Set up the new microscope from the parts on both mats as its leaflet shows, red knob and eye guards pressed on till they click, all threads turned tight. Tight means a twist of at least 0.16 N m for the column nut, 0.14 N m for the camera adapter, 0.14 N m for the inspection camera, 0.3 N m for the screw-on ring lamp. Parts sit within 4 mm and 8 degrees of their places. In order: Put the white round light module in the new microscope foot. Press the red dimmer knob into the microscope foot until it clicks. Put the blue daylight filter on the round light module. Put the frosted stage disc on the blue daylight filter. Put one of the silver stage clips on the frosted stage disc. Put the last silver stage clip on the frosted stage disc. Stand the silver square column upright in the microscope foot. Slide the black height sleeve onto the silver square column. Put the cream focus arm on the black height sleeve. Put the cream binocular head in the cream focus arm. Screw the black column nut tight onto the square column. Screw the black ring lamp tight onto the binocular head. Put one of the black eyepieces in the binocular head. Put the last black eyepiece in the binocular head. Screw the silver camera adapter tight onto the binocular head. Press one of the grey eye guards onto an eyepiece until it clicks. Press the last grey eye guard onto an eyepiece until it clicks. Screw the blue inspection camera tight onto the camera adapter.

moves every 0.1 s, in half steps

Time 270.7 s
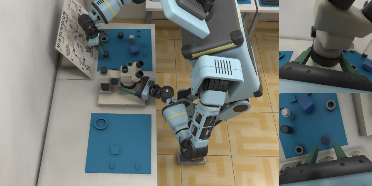C556 R449876573531595500498500400049e498803607 L484866511406505533533501594084e562866421

L503506493503432498500
L504506495503432498500
L504506495503432498500
L505504497503432498500
L506504498503438498500
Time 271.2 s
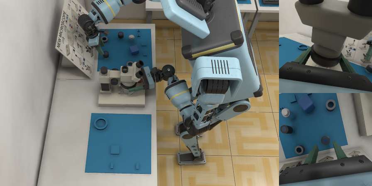C556 R449876573531595500498500400049e498803607 L484867509405505468468498595084e570876459

L506504501503452498500
L506504501502468499500
L505504504502486499500
hold
hold
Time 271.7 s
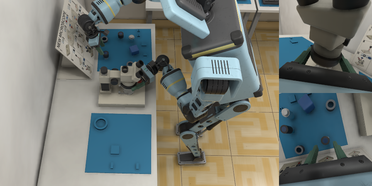C556 R449876573531595500498500400049e498803607 L484867509417506445445498583084e568875474

L505504504500500500514
hold
hold
L499498503
L497498502500506500500
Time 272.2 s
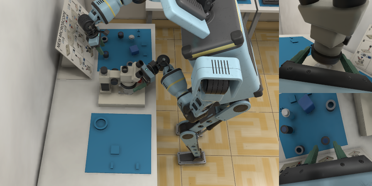C556 R449876573531595500498500400049e498803607 L485867509416506445445498584098e569875474

L497500502500522500500
L497502499500542500500e508508415
L496502501497564499500
L495500503496580501500
L500500507498586501500
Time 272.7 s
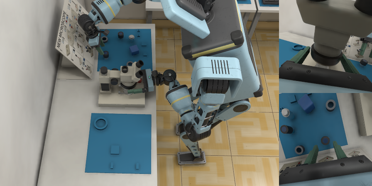C556 R449876573531595500498500400049e498803607 L484867510400506497497499600098e570875448

L500500507498586501500e462440323
L500500507496586501500
L502498506496584501500
L503500505498576501500e448410392
L502498503500568500500
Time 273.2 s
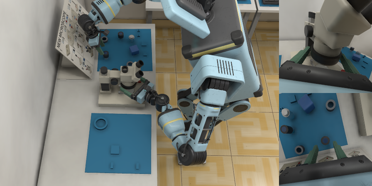C556 R449876573531595500498500400049e498802607 L485867512426505567567501574098e557855408

L501498504499560498500
L501500504497552499500
L501504502497546499500e537536523
L503506498496542498500
L504500502497552499500e462500511
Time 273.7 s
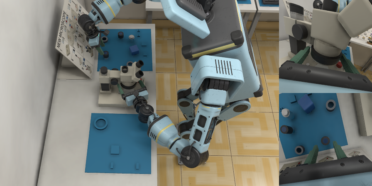C556 R449876573531595500498500400049e498803607 L486867513465508593594502535098e559855406

L503500505498566501500e422482510
L505498504500574500500
L507498503498578501500
L508498502497574499500
L506498501497558499500
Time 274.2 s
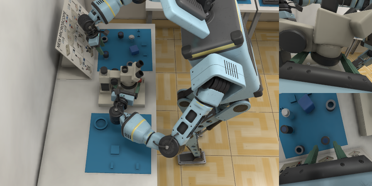C556 R449876573531595500498501400049e498803607 L488867513531509595595502469098e535851416

L504500502497540499496
L503500501498522501500
L500500500498508501496
hold
L501500502500498500496
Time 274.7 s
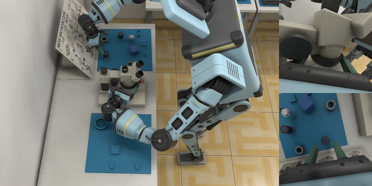C556 R449876573531595500498500400049e498803607 L488867513544510589590502456086e527849423

hold
L500500500500500500496
hold
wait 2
L497502499500496500496
L497502499500482500500
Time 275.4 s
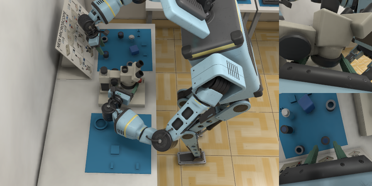C556 R449876573531595500498500400049e498803607 L488867513543509590590502457084e528849422

L496502501502464499500
L494502499502448499500e572508446
L493504497502438499500
L492504496502432499500
L494504495502432499500
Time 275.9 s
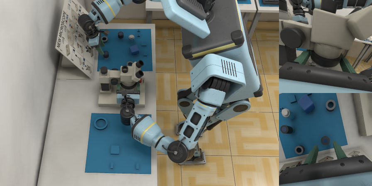C556 R449876573531595500498500400049e498803607 L487867514495508600600503505084e547852409

L494506495502432499500
L495506493502436499500
L497504492502440499500
L497504492502444499500e504494492
L497506492502442499500e510518515
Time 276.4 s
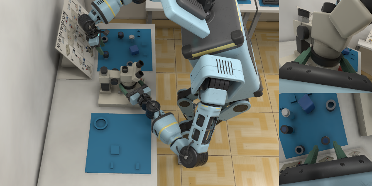C556 R449876573531595500498500400049e498803607 L485866513439506579579502561084e558852405

L500506493502438499500e529548546
L500506493501434497500
L500508493501432497500
L503508493503432498500
L503506493503432498500
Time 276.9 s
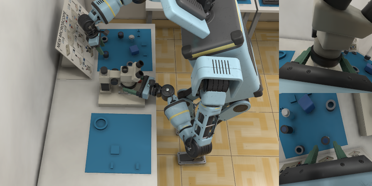C556 R449876573531595500498500400049e498803607 L484866511404505528528500596084e568869426

L504506495502432496500
L504506495503432498500
L507506495503432498500e511516640
L507506495503432498500
L506504498503442498500
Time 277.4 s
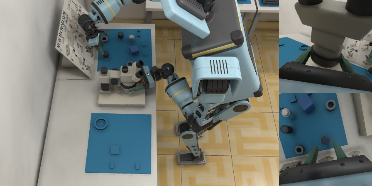C556 R449876573531595500498500400049e498802607 L484867509407505464464498593084e574876464

L507504500503458498500e479492580
L507504503503476498500
L505504504502490499500
L505504504
hold
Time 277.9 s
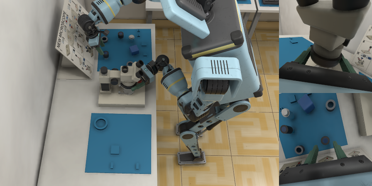C556 R449876573531595500498500400049e498803607 L484867509417506445445498583084e571875476

L505504504502500499514
hold
hold
hold
hold
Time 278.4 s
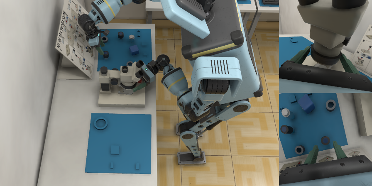C556 R449876573531595500498500400049e498803607 L484867509417507445445497583098e571875476

L500500500500512500500
L498500501497530499500
L496502501497552499500e508508395
L497502502498572501500
L498500504498582501500
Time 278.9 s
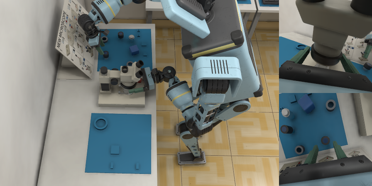C556 R449876573531595500498500400049e498802607 L484867510401506487487499599098e573876454

L500500507497586499500
L501500509496586501500e453436324
L502500506497586502500
L501498504498580501500
L501498504499572498500e450420406
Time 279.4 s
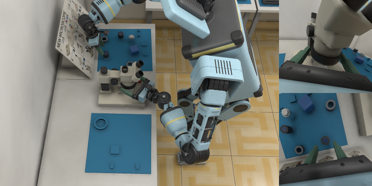C556 R449876573531595500498500400049e498802607 L485867512421506561561501579098e561859412

L502498503497568499500
L502500503498560501500
L501502502497554499500
L504504502496552498500e492508510
L505502504497558499500e457492508
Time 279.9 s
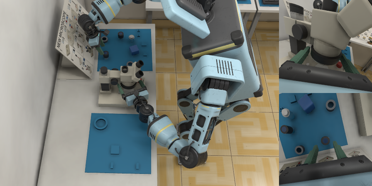C556 R449876573531595500498500400049e498803607 L486867513465508593594502535098e557853405

L503498505500568500500e422478510
L504496502500574500500
L507498503498576501500
L507498503497574499500
L506498501497560499500
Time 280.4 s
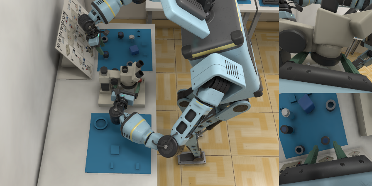C556 R449876573531595500498501400049e498803607 L488867513531508595595502469098e534849415

L503500501498542501496
L503500501498522501500
L501500502498506501496
hold
L501500502500500500496
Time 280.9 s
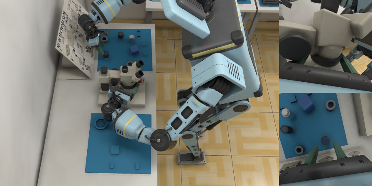C556 R449876573531595500498500400049e498803607 L488867513544509589590502456087e526847421

hold
L500500500500500500496
hold
L500500500500500500496
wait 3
Le508514509
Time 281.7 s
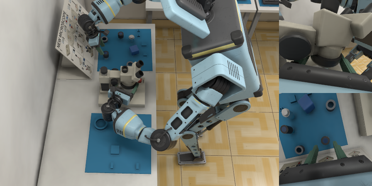C556 R449876573531595500498500400049e498803607 L488867513544509589590502456084e526847421

Le513522513
L498502501500490500500
L498502501500476500500
L496502501500458500500
L494502499502442499500
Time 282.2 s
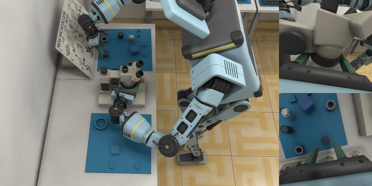C556 R449876573531595500498500400049e498803607 L488867513522509597598502478084e535851417

L493504497502434499500e590508444
L494504495502432499500
L494504495502434499500
L495506493502438499500
L495506493502440499500
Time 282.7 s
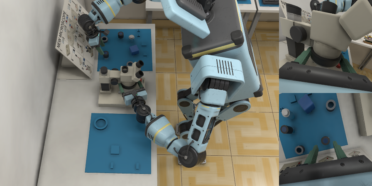C556 R449876573531595500498500400049e498803607 L486866513460507591592502540084e556853406

L497504492502444499500
L497504492502448499500e501494494
L498506494502444499500e517526522
L498506494502436499500
L500506493501434497500
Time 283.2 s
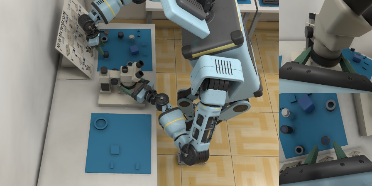C556 R449876573531595500498500400049e498803607 L484866512417505556556501583084e560858410

L500506493501434497500
L503506493502432499500
L503506493503432498500
L504506495503432498500
L504506495503432498500
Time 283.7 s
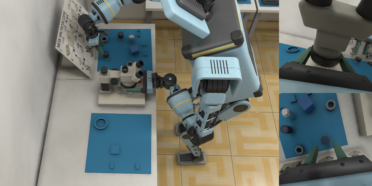C556 R449876573531595500498500400049e498803607 L483866510400505494494499600084e572874442

L505506497503432498500
L505506497503434498500e496502636
L507504500503444498500
L507504500503458498500e477490576
L507504503503476498500
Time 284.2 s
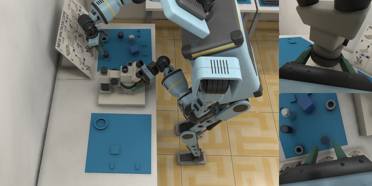C556 R449876573531595500498500400049e498803607 L484867509416506446446498584084e571875474

hold
hold
L505504504500500500514
hold
hold
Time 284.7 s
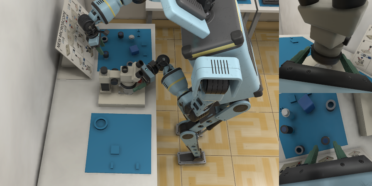C556 R449876573531595500498500400049e498803607 L485867509417506445445498583098e571875476

hold
L498500501502502499500
L498500501499514498500
L498502501497532499500
L497502499498554501500e509510390
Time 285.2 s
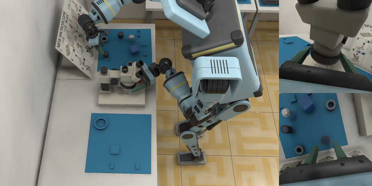C556 R449876573531595500498500400049e498803607 L484867510409506460460498592098e572876470

L497500502498572501500
L496500505497584499500
L500500507497586499500e471456319
L500500507498586501500
L500500507498586501500
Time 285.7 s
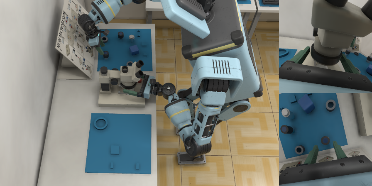C556 R449876573531595500498500400049e498802607 L484867511407506537537500593098e566868425

L502498506498580501500
L502498503498572501500e450418408
L501498502497566499500
L502500503497558499500
L502502503497552499500e514512507
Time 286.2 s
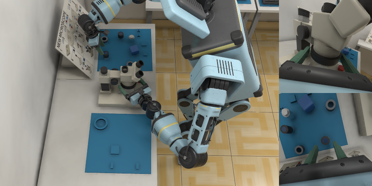C556 R449876573531595500498500400049e498803607 L486867513447507585585501553098e557851403

L501504502497552499500e497514514
L502500503497560499500e455492509
L505498504498570501500e420478511
L505498504498574501500
L507498503497576499500
